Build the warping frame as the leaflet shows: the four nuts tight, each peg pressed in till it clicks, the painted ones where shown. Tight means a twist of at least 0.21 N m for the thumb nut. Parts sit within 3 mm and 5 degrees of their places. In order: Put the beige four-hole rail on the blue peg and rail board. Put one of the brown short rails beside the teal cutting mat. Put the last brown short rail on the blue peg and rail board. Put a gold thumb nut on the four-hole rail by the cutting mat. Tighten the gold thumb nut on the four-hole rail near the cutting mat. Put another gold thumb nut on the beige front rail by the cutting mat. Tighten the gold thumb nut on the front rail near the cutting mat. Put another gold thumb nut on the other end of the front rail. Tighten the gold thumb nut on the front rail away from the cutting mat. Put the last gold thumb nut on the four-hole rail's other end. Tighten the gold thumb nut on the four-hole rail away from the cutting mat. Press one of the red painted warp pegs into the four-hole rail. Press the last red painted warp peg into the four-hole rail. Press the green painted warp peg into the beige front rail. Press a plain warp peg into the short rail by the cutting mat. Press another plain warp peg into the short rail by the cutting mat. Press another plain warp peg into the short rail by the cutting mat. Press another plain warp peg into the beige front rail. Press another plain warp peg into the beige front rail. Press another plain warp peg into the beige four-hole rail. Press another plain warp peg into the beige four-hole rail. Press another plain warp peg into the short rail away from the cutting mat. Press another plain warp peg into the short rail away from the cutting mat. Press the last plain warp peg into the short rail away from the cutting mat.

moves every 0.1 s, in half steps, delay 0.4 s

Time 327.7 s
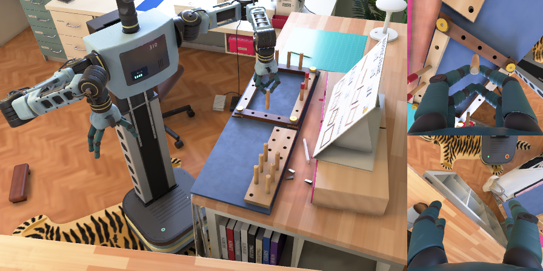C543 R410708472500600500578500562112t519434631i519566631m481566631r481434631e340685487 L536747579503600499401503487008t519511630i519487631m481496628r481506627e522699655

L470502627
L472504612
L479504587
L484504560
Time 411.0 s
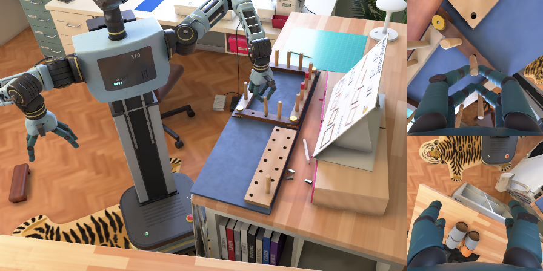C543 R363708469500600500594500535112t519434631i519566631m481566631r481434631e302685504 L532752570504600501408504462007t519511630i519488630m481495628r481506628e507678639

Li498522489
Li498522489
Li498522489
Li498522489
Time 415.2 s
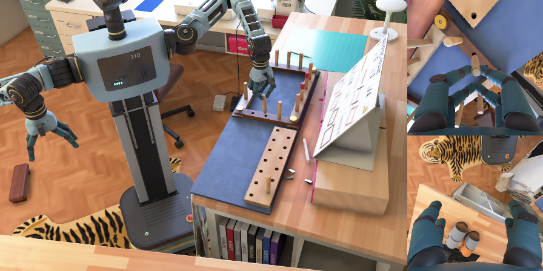C543 R363708469500600500594500535112t519434631i519566631m481566631r481434631e302685504 L532749570504600501408504462006t519511630i519489630m481495628r481506628e506678640

L499514501i498520490
L499516501i498520490
L500514503i498520490
Li498520490
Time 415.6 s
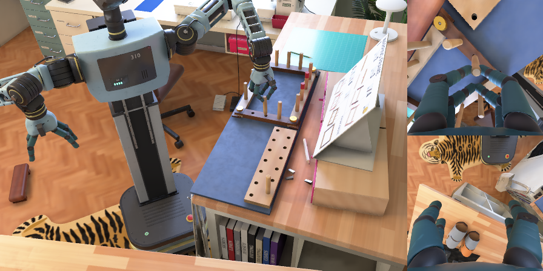C543 R364708469500600500594500535112t519434631i519566631m481566631r481434631e302685504 L532751570504600501408504462006t519511630i519489630m481495628r481506628e507678639

Li498520490
Li498520490r500485492
Li498520490
Li498520490m500515492
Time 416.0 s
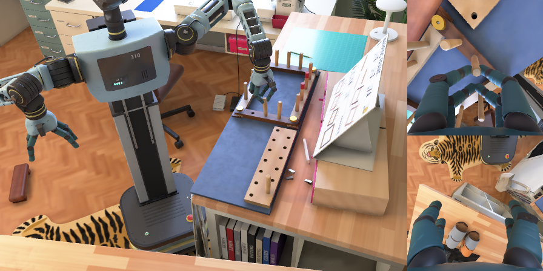C543 R363708469500600500594500535112t519434631i519566631m481566631r481434631e302685504 L532753570504600501408504462006t519511630i519489630m481495628r481506628e508678639

Li498521489
L503508503500500503500i498522489m500515491r500484491
L508518506495500510500t500484493i498522489m500516491
L512526508492500515500i498523488m500517490r500483490
L510530508494500514500t500483492i498524488
L507530505i498524488
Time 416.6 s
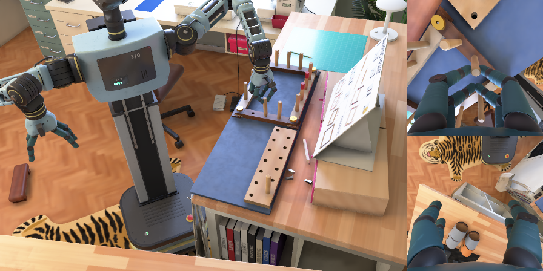C543 R363708469500600500594500535112t519434631i519566631m481566631r481434631e302685504 L532753570504600501408504462007t519511631i519488630m481495628r481506628e508678639

L504524504i498525487
Li498525487
Li498525487
Li498525487
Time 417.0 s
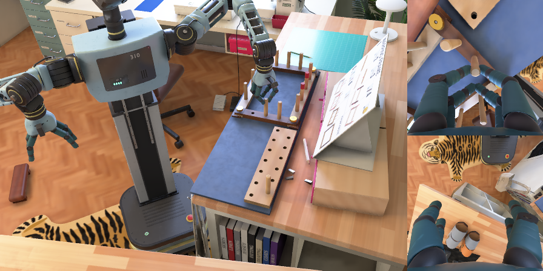C543 R363708469500600500594500535112t519434631i519566631m481566631r481434631e302685504 L533755570498600498408497462008t519512631i519487630m481495628r481506628e508679639

Li498525487
Li498525487
L501500501t500490496i499516493m500510495r500490495
L500494500t500498499i500503499m500502499r500498499
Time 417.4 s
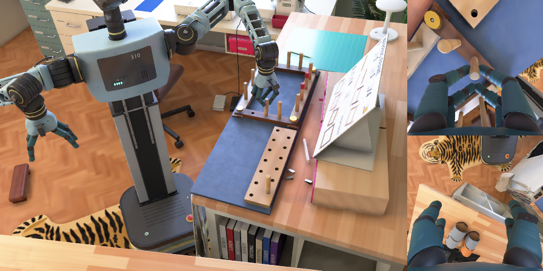C543 R364708469500600500594500535112t519434631i519566631m481566631r481434631e302685504 L534757570496600497408496462009t519512631i519486630m481495628r481506628e508679639

L499488501t500502500i500498500m500498500r500502500
L499484501t500504500i500497500m500496500r500504500
L499478501t500507500i500493500m500491501r500508501
L499468501t499508500i500492500m500489502r500510502
L496456490t499505500i500496500m500490502r500509502
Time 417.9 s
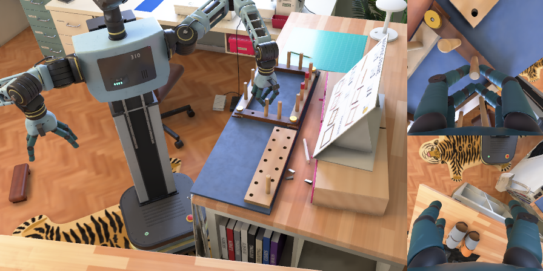C543 R363708469500600500594500535112t519434631i519566631m481566631r481434631e302685504 L534757571496600498408496462010t519512631i519486631m481495628r481506628e508679639

L495452462m500493501r500507501
L492456429501500499500i500502500m500496501r500504501
L489468399
L487480379i500501500
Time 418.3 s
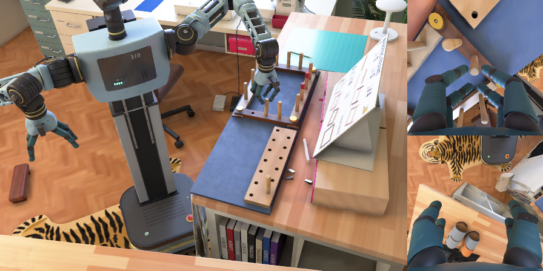C543 R364708469500600500594500535112t519434631i519566631m481566631r481434631e302685504 L534754571497600497408496462021t519518631i519481631m481489629r481512629e507679639

L485490368r500501500
L484496363m500499500
L484500363499500499500
L484502363500500497500
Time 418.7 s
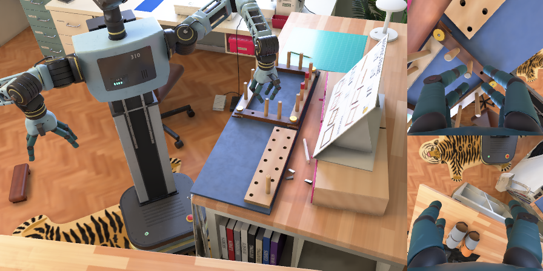C543 R363708469500600500594500535112t519434631i519566631m481566631r481434631e302685504 L533746561497600498408497462026t518521631i519479631m481480631r481520631e513681634

L482502362e531592353
L482502362t500499500e513578345
L482502362
L482502362500500494500
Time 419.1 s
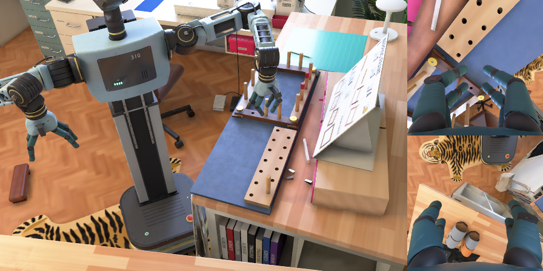C543 R364708469500600500594500535112t519434631i519566631m481566631r481434631e302685504 L532745542497600499408497462026t518521631i519479631m481480631r481520631e525693616

L482502362
L482502362
L482502362
L484504366i500501500m500501500
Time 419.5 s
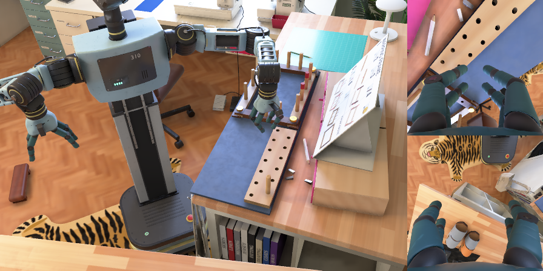C543 R364708469500600500594500535112t519434631i519566631m481566631r481434631e302685504 L530745517497600500408497462025t518521631i519479631m481479631r481521631e528707593

L485506376499500496500
L487508393
L491510419
L494512446497502494500
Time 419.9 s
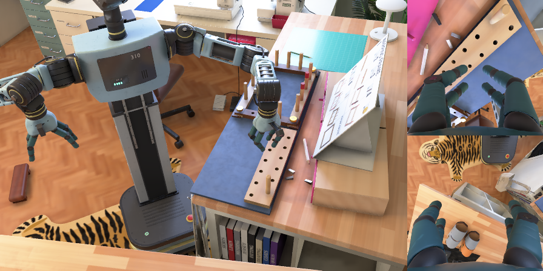C543 R363708469500600500594500535112t519434631i519566631m481566631r481434631e302685504 L527745495498600500408498461025t518520631i519479631m481479631r481521631e523712569

L498510472
hold
hold
hold
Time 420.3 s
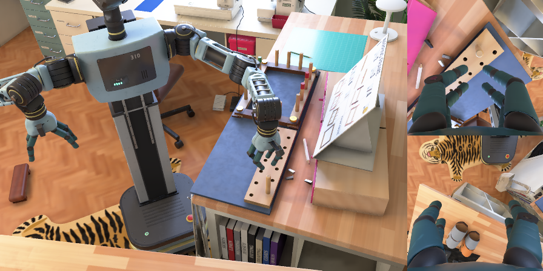C543 R363708469500600500594500535112t519434631i519566631m481566631r481434631e302685504 L525746478498600501408499461024t518520631i519480631m481480631r481521631e513708550

hold
hold
hold
hold
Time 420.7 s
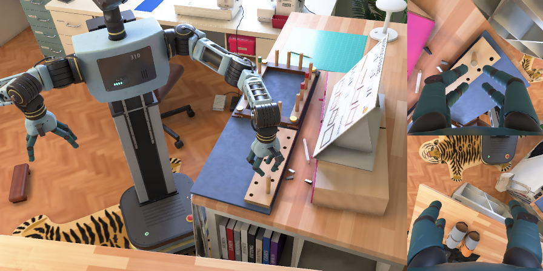C543 R363708469500600500594500535112t519434631i519566631m481566631r481434631e302685504 L525747472500600501408500462024t518520631i519480631m481480631r481521631e510707547

hold
L501512504
L501522504500498500500
L501534504
L500538503
L500536503
L500530503t500495500i500504500m500504500r500495500
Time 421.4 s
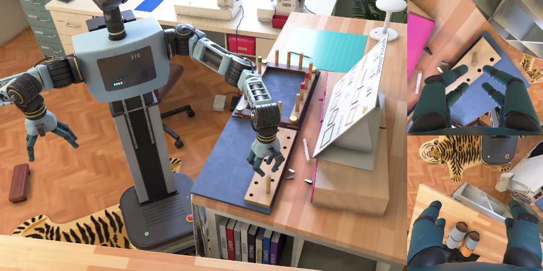C543 R363708469500600500594500535112t519434631i519566631m481566631r481434631e302685504 L525748472500600500408500462024t518520631i519480631m481480631r481521631e510707547

L500522503r500491500
Lt500495500i500504500m500504500r500496500
Lt500495500i500504500m500504500r500496500
Lt500495500i500504500m500504500r500496500
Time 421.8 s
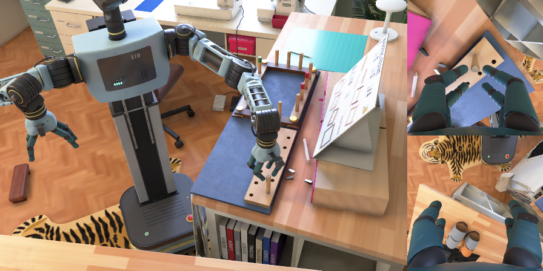C543 R363708469500600500594500535112t519434631i519566631m481566631r481434631e302685504 L525753472500600500408500461024t518520631i519480631m481480631r481520631e510710547

L500498503t501500500i500499500m500504500
L500490503t500494498i500510497m500508497r500492497
L500474503t500483491i500527486m500524487r500476487
L498460510t500474484i500539473m500535475r500466474
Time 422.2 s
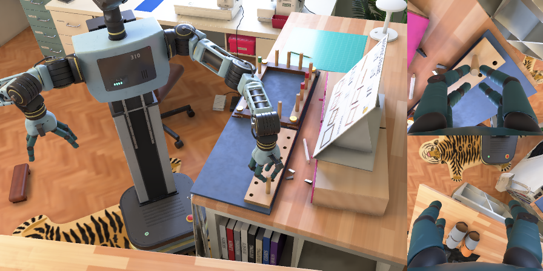C543 R363708469500600500594500535112t519434631i519566631m481566631r481434631e302685504 L525755472500600500408500461013t518514631i519484631m481485631r481514631e510711547

L498460545t500476485i500537475m500528480r500472479
L496468588t500476487i500537476m500527481r500473481
L496480623501500499500t500475486i500539473m500529479r500472479
L496488644t500474485i500541470m500531476r500470476
